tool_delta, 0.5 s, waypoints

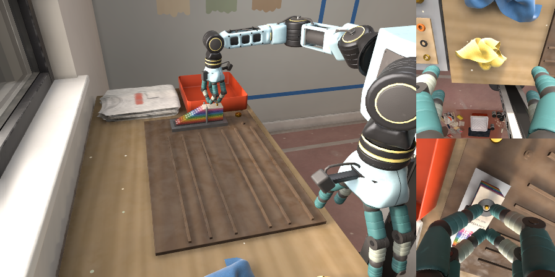R 15 514 1094, 0 100 0, 63 0 -78, 8, tips 19 -11 131, 19 13 132, -19 6 130, -19 -6 130. L 215 362 313, 0 100 0, -25 0 97, 112, tips 19 66 131, 19 -66 131, -19 -66 131, -19 66 131. Base. Camera 1434, -1 54 84, 100 1 0

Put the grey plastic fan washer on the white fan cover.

R501500513500500500492t500507497i500488496m500494497r500506497 L500500500500500500500 B500500500
